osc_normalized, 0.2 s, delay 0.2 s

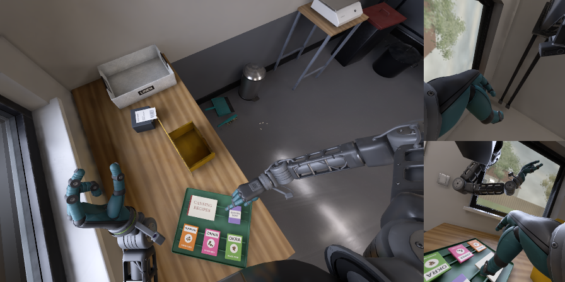R 186 -122 175, -27 58 -77, 15 81 57, 61, tips 15 -5 124, 15 98 126, 6 44 74, -10 40 66. L 346 147 595, 71 -46 54, 12 -67 -73, 25, tips 15 -19 124, 16 -75 126, 6 -44 74, -10 -40 66. Base. Head -22 68. Camera 213 -21 896, 35 -14 -93, -37 -93 0

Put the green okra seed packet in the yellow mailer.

[-0.195, 0.057, -0.132, -0.234, 0.179, -0.148, -0.27, 0.000, 0.000, 0.000, 0.000, 0.000, 0.000, 0.000, 0.000, 0.000, 0.000, 0.000, 0.000, 0.000, 0.000, 0.000, 0.000, 0.000, 0.000, 0.49, 0.000, 0.000, 0.000, 0.000, 0.000, 0.000, 0.000, 0.000, 0.000, 0.000, 0.000, 0.000, 0.000, 0.000, 0.000, 0.000, 0.000]
